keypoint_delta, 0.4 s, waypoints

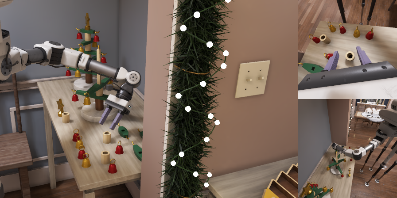R -143 714 1314, -45 72 -53, -75 1 66, 56. Base. Camera 800, 2 41 91, 100 -4 0

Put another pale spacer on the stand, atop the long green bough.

R500560502 B500500500
